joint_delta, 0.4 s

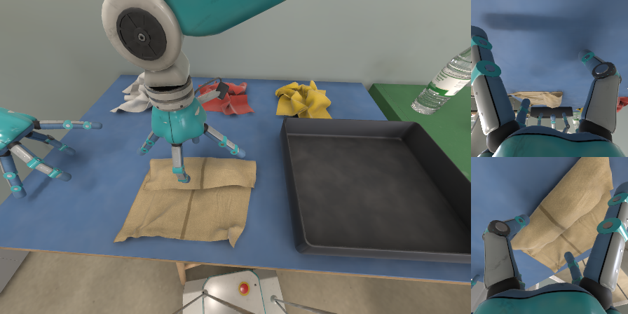R joints 77 7 -94 76 80 -68 -83, 379 42 69, -2 0 -100, -98 19 2, 81, tips 0 -47 123, 98 0 107, 0 47 123, -94 0 110. L joints 43 59 -68 83 -77 58 50, 423 302 45, -10 -45 -89, 83 46 -32, 110, tips 0 62 123, 96 0 109, 0 -61 123, -96 0 108. Torso joints 556. Base. Head -9 52. Camera 151 -11 343, 61 -9 -79, -15 -99 0

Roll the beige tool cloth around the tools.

R497497499493499502496498t500501499i503500496m500499500r497500497 L500500500500500500500501t500500500i500500500m500500500r500500500 B500500500
